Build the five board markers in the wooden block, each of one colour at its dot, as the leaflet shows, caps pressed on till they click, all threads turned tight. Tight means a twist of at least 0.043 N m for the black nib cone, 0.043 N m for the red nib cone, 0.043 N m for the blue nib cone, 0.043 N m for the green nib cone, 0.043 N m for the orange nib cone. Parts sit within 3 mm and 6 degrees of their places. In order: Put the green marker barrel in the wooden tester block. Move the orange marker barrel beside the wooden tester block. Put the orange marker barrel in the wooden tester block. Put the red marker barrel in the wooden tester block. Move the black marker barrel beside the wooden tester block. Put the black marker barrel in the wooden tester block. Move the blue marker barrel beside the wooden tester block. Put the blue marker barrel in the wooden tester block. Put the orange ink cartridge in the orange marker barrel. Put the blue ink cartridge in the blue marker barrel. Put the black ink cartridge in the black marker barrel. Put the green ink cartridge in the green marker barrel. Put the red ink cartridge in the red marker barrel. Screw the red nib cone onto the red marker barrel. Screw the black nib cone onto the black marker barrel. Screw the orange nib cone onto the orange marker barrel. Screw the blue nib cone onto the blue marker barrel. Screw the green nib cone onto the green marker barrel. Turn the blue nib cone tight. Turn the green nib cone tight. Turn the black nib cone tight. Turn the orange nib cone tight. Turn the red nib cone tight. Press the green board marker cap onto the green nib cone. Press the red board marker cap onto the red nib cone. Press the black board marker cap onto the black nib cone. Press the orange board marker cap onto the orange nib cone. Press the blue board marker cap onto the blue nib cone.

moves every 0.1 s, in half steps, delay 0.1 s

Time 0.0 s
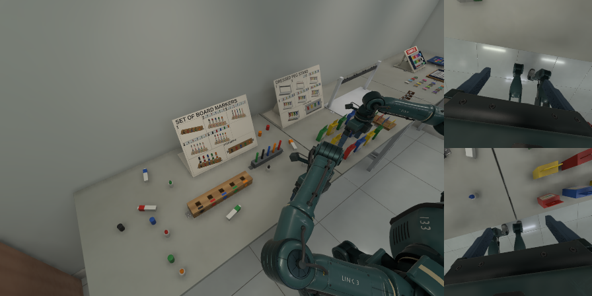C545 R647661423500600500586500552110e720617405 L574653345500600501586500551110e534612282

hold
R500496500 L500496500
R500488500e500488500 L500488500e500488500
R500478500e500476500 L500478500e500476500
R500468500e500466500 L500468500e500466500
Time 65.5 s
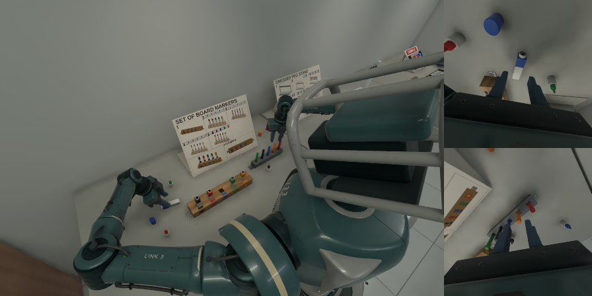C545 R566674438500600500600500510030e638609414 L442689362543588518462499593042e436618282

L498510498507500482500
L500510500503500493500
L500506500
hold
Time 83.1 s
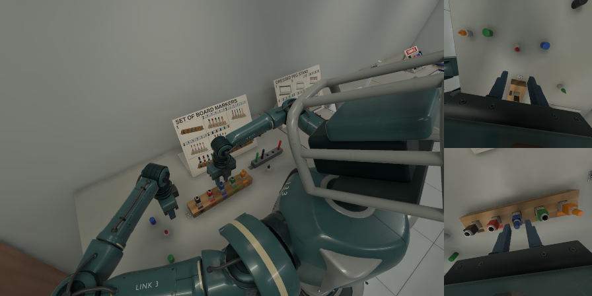C545 R499677374500600499582500557030e566607406 L453668338500600500443500582042e437613264

R556464558507500503500
R574470577509500506500
R582480584509500506500
R582486586509500506500
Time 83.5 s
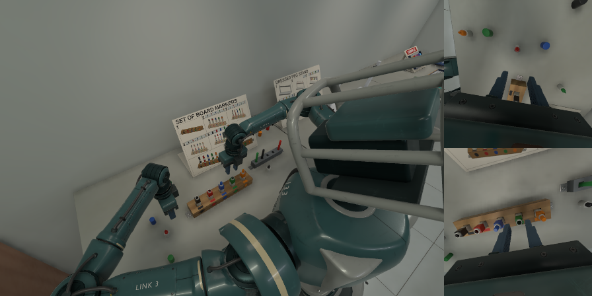C545 R512670386497600504582500557030e579601413 L453668338500600500443500582042e437613264

R583490588509500506500
R584494585509498506500
R584496585509498506500
R582500584511500506500e612498500
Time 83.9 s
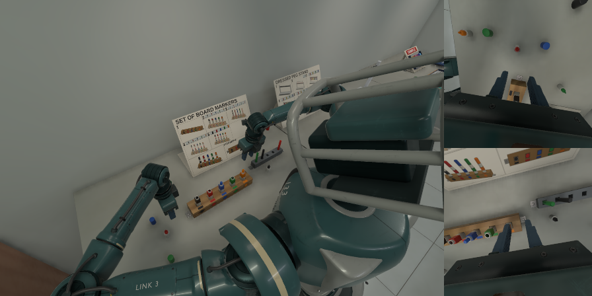C545 R530668405491599511582501558030e603599419 L453668338500600500443500582042e437613264

R582504586511500506500e611502492
R577512581509500506500e597512487
R567520568507500505500
R543524542
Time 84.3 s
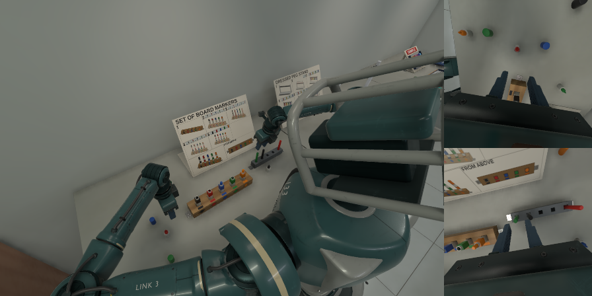C545 R547669422486597519582500558030e626600417 L453668338500600500443500582042e437613264

R518524519
R503514505
R500506502
hold
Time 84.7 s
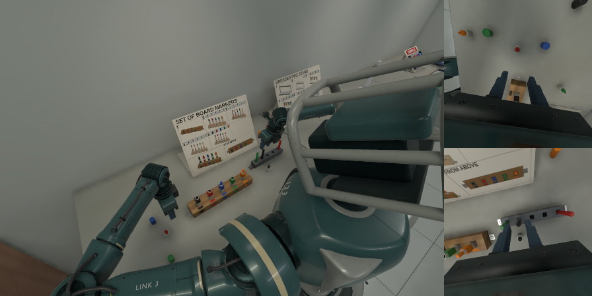C545 R550673427486597520581500558030e632603416 L453668338500600500443500582042e437613264

hold
hold
R500514498500502502500
R501530496500502502478
R503536495
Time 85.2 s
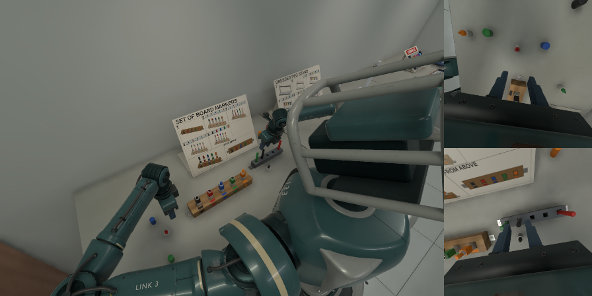C545 R550675426485597520582501557030e632604416 L453668338500600500443500582042e437613264

R502530498
R500518500
hold
hold
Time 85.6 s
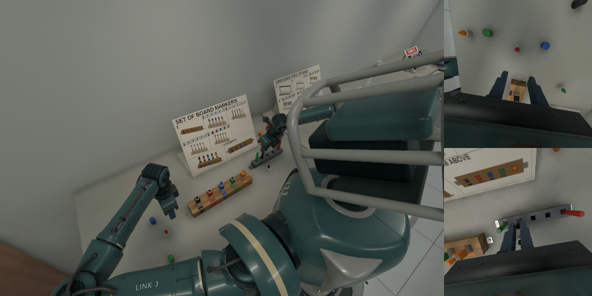C545 R551680426485597520582501557010e632606416 L453668338500600500443500582042e437613264

hold
R502506500498500500497
hold
hold
hold
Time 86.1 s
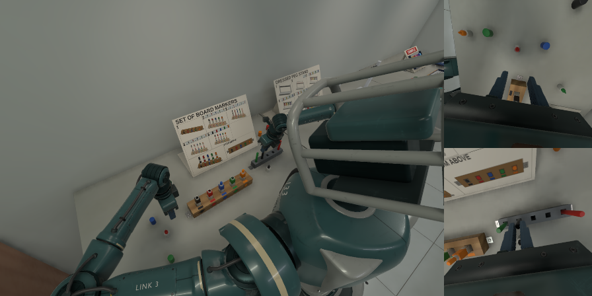C545 R551680426484597520582501557010e632606416 L453668338500600500443500582042e437613264

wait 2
R500488498 L491494496500498500500
R500470498 L477488486500494500500
R499442494 L455492470502482500500
R497428484500498498500 L443500458502472500500
R482430451500490498500e488466500 L452506465500474500500
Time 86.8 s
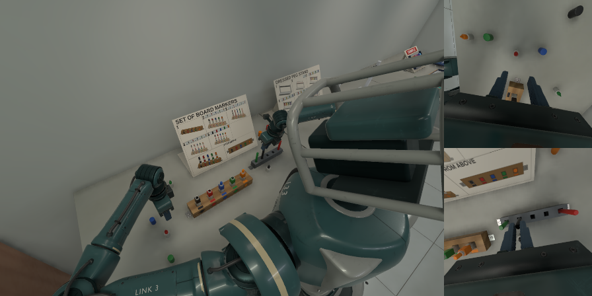C545 R551674425485597520582501557010e633604415 L448667335500600501438500578042e438613259

R465444417498480498500e468460504 L469508480500484502500
R453456397497470496500e445466509 L486508491500492502500
R443464389497464496500e427472510
R435472388498460498500e407474506
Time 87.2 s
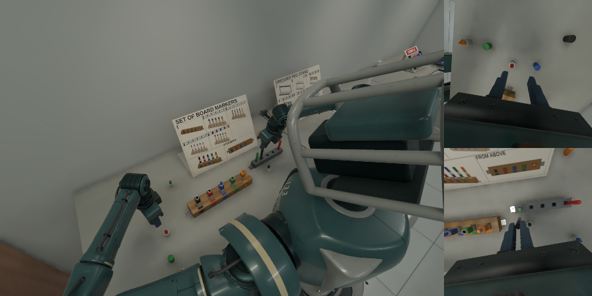C545 R544661411484597517574501568010e627597416 L441668329500600501428499569042e440612253

R428476394498460498500
R419478398498460500500
R414482405498462500500
R409484410498460500500
